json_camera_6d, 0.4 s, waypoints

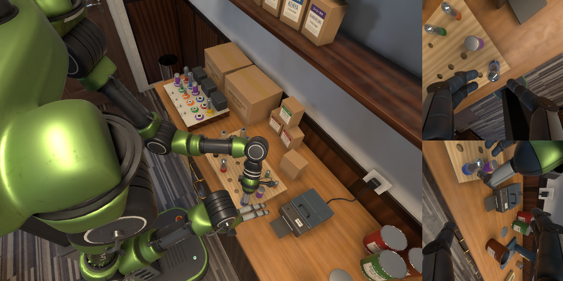R 122 271 777, 65 23 72, 67 -61 -41, 126, tips 0 -75 146, 12 74 147, -12 74 147. L 143 207 908, 4 54 84, -25 82 -52, 49, tips 0 33 145, 12 -33 147, -12 -33 147. Base. Camera 996, -2 -59 -81
{"right": {"position": [0.122, 0.271, 0.777], "rotation": [-0.351, -0.754, 0.556, 0.675, -0.615, -0.408], "gripper": 0.126, "thumb": [0.000, -0.075, 0.146], "index": [0.012, 0.074, 0.147], "middle": [-0.012, 0.074, 0.147]}, "left": {"position": [0.143, 0.207, 0.908], "rotation": [0.966, 0.194, -0.169, -0.254, 0.817, -0.517], "gripper": 0.049, "thumb": [0.000, 0.033, 0.145], "index": [0.012, -0.033, 0.147], "middle": [-0.012, -0.033, 0.147]}, "base": [0.000, 0.000, 0.000]}

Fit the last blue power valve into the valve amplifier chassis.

{"right": {"position": [0.122, 0.270, 0.777], "rotation": [-0.360, -0.748, 0.558, 0.670, -0.623, -0.403], "gripper": 0.126, "thumb": [0.000, -0.075, 0.146], "index": [0.012, 0.074, 0.147], "middle": [-0.012, 0.074, 0.147]}, "left": {"position": [0.143, 0.227, 0.936], "rotation": [0.966, 0.192, -0.173, -0.255, 0.816, -0.519], "gripper": 0.035, "thumb": [0.000, 0.026, 0.145], "index": [0.012, -0.025, 0.147], "middle": [-0.012, -0.024, 0.147]}, "base": [0.000, 0.001, 0.000]}
